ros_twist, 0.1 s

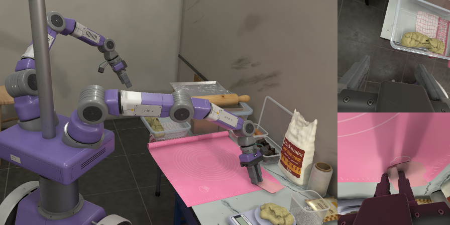R 361 -749 20, -16 -44 -88, 94 -35 0, 21. L 580 47 199, 23 -40 -89, -65 -74 16, 94. Camera -922 -944 892, 81 39 -43, 46 -88 6

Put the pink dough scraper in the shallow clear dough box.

right_twist: {linear: {x: 0.000, y: 0.000, z: 0.000}, angular: {x: 0.00, y: 0.00, z: 0.00}}
right_gripper: {position: 0.000}
left_twist: {linear: {x: 0.000, y: 0.000, z: 0.000}, angular: {x: 0.00, y: 0.00, z: 0.00}}
left_gripper: {position: 0.094}
